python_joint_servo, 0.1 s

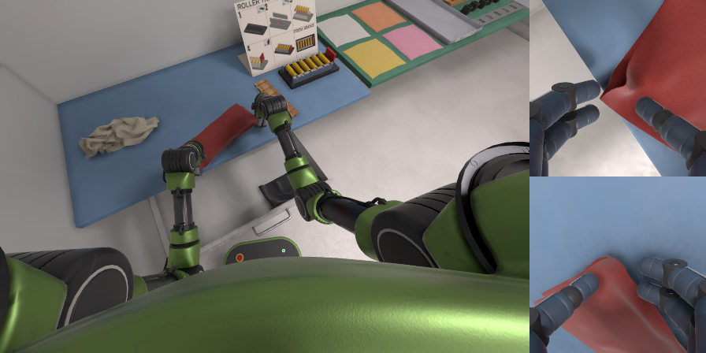R joints -12 20 85 1 -49 -170, 699 -66 825, 25 19 -95, -96 -7 -26, 32, tips 0 -25 145, 12 25 146, -12 23 146. L joints -5 -7 123 2 -69 166, 497 199 832, 15 12 -98, 95 -28 11, 29, tips 0 24 145, 12 -23 146, -12 -23 146. Torso joints 561. Base. Head -9 66. Camera 92 -8 1544, 40 -6 -91, -15 -99 0
right.servo_j([-0.213, 0.355, 1.486, 0.022, -0.861, -2.968])
right.gripper.move(0.032)
right.move_thumb(0.000, -0.025, 0.145)
right.move_index(0.012, 0.025, 0.146)
right.move_middle(-0.012, 0.023, 0.146)
left.servo_j([-0.090, -0.123, 2.152, 0.028, -1.207, 2.896])
left.gripper.move(0.029)
left.move_thumb(0.000, 0.024, 0.145)
left.move_index(0.012, -0.023, 0.146)
left.move_middle(-0.012, -0.023, 0.146)
torso.move(0.561)
base.move(0.000, 0.000, 0.000)
head.move(-0.149, 1.149)

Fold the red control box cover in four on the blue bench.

right.servo_j([-0.213, 0.355, 1.527, 0.022, -0.901, -2.967])
right.gripper.move(0.033)
right.move_index(0.012, 0.027, 0.147)
right.move_middle(-0.012, 0.024, 0.146)
left.servo_j([-0.077, -0.095, 2.185, 0.050, -1.278, 2.871])
left.gripper.move(0.031)
left.move_thumb(0.000, 0.025, 0.145)
